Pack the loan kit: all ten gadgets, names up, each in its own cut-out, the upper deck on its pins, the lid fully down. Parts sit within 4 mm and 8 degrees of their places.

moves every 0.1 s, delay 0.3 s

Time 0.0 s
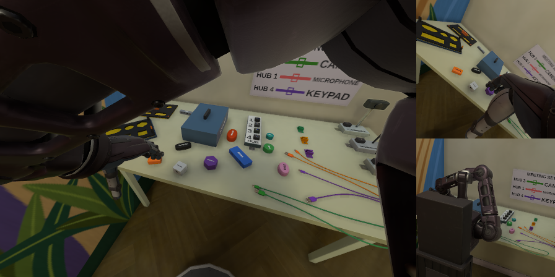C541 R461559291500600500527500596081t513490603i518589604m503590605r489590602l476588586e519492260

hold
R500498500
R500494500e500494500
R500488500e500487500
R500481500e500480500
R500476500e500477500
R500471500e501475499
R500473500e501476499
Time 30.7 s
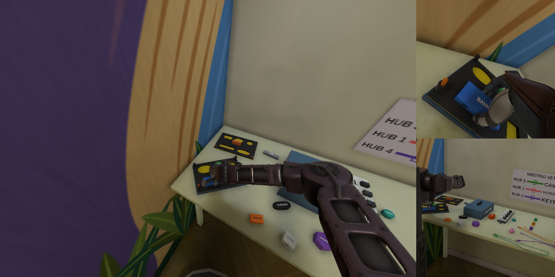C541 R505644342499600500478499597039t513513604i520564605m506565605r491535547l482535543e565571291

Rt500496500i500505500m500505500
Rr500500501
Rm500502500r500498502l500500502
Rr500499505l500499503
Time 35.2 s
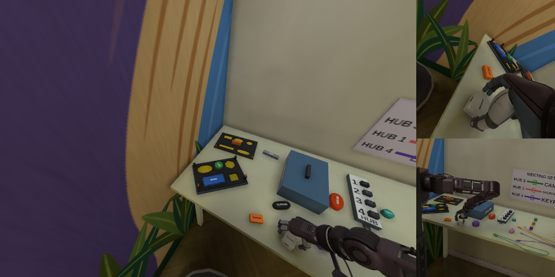C541 R571645284500600500429500571051t513507605i520570605m506571605r491534555l482533550e616560224

Rt501508499i500497500m500498499r500500498l500500498
Rt501513497i499495499m500495498
Rr500500497
Rt501514497i499491498m499492498l501500498
Rr500500498
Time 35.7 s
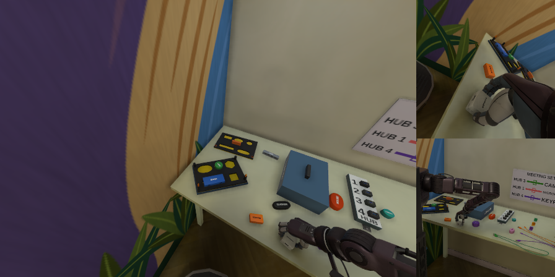C541 R571647284500600500429500571036t513514605i520563606m506564605r491534555l482533549e616562225

R499495500i500492499r500500498l501500498
R499485500m500493499r500500498l500500498
R497471503500503500500
R494460508500506500500r500500498l500500498
R488457518500509500500
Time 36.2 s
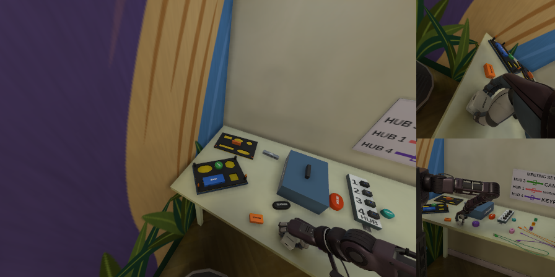C541 R571647284500600500429500571035t513515604i520563605m505563605r492534551l483533546e616562225

R480461530500510500500
R473472542500511500500r500501499l500501499
R469485549500511500500
R468494552500511500500
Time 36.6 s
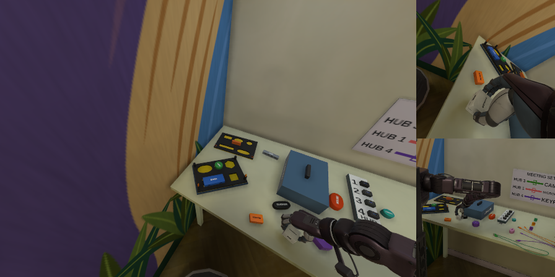C541 R569633287500600500435500576035t513515604i520562605m505563605r492533549l482533544e616559221

R467498552500511500500
R467500551500511500500r500501499l500501499
R467500551500511500500
R468500552501511500500
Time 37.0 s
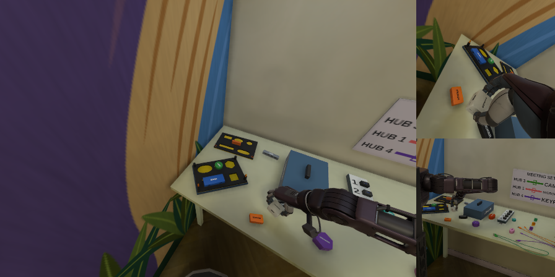C541 R558625305501600500446501584035t513515604i520563605m505563605r492534548l482534543e614559240

R468501552501511500500
R468505551501511500500
R469511549500511500500
R474519541500510500500
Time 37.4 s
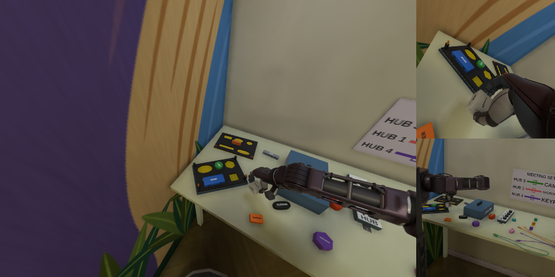C541 R545625325500600499459501591035t513515604i520562605m505563605r492535547l482535542e604563262

R482529529501508500500
R490530515501505500500
R496525505e489515504
R499515501e495508501
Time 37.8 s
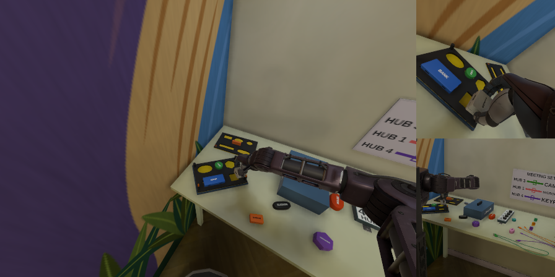C541 R533629344500600499473501596035t513515604i520563605m505563605r492535547l482535542e588568278

R500509500e498504500
Re499502500
hold
hold
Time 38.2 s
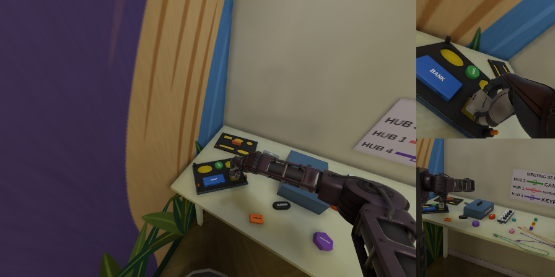C541 R531639348500600500478500597035t513515604i520563605m505563605r492535547l482535542e583574281

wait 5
R499499498
hold
hold
hold
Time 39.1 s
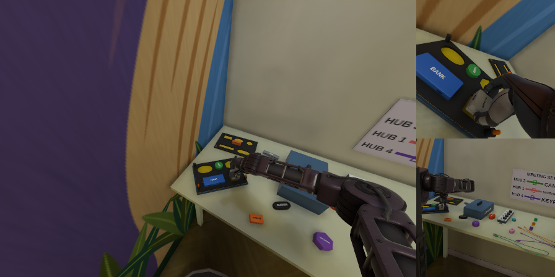C541 R531640348500600500477500597035t513515604i520563605m505563605r492535547l482535542e582575281

R499500500
R499501499
R499503499501501499500
R499505499
R499505499
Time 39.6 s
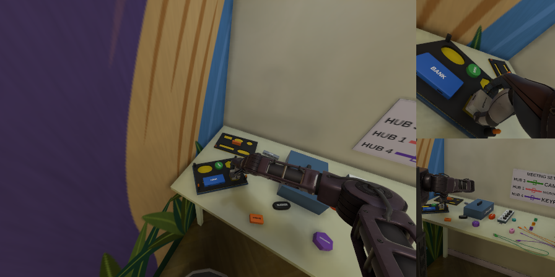C541 R531640348500600500477500597035t513515604i520563605m505563605r492535547l482535542e583575281

R499505499
R499505499
R498506500
R498505500
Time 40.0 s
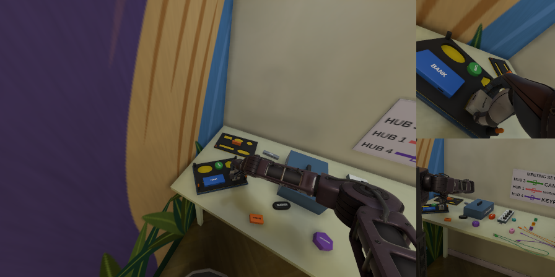C541 R531642348501600501478500598035t513515604i520563605m505563605r492535547l482535542e582576281

R499503499
hold
hold
hold
